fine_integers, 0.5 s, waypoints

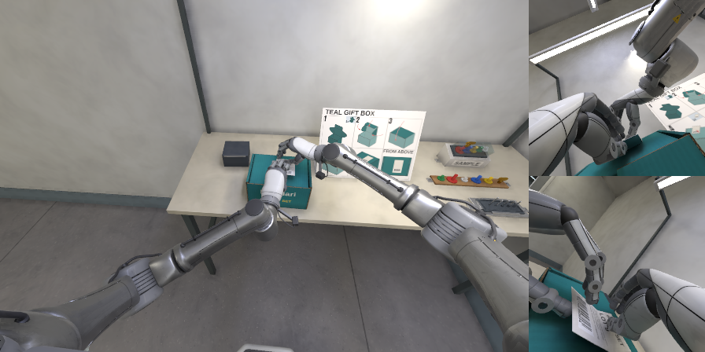R 775 -12 977, 30 50 -81, 42 70 58, 13, tips 16 36 134, 25 65 135, 7 66 135, -12 66 132. L 688 -20 988, 84 -22 -49, -51 -3 -86, 14, tips 16 -35 134, 25 -65 135, 7 -66 135, -11 -66 132. Base. Head 5 46. Camera 135 7 1539, 69 6 -72, 9 -100 0
77542,-1249,97743,7617,27377,8784,1305,1627,3644,13368,2451,6548,13499,659,6590,13529,-1155,6612,13170,68799,-1975,98770,-15575,17154,-11394,1447,1597,-3496,13435,2462,-6525,13522,687,-6602,13528,-1099,-6600,13163,0,0,0,868,8004

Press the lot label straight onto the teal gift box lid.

77507,-1427,96933,7604,27402,8692,3635,1229,1281,13614,2450,6554,13498,657,6615,13491,-1156,6605,13172,67975,-1992,98908,-15593,17181,-11390,1281,1596,-3694,13336,2460,-6533,13521,685,-6609,13526,-1101,-6593,13166,-3,-5,0,873,8005
